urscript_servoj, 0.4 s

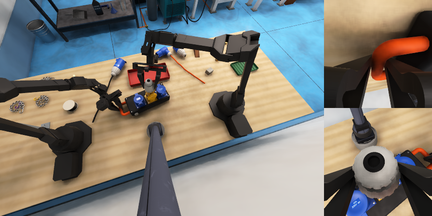R joints 58 26 70 41 93 76, 189 -14 189, -62 23 -75, 33 94 1, 49. L joints 46 7 131 46 55 -154, 172 181 30, -45 -37 -81, 27 -92 28, 15. Camera -105 -12 642, 35 -8 -93, -22 -98 0
servoj([1.0112, 0.4491, 1.2247, 0.7107, 1.6286, 1.3298]) # right
rq_move(67) # right
servoj([0.8072, 0.1184, 2.2944, 0.7948, 0.9537, -2.6855]) # left
rq_move(196) # left

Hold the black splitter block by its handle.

servoj([1.0186, 0.5051, 1.1557, 0.6975, 1.6946, 1.3001]) # right
rq_move(105) # right
servoj([0.8072, 0.1185, 2.2945, 0.7948, 0.9538, -2.6865]) # left
rq_move(235) # left
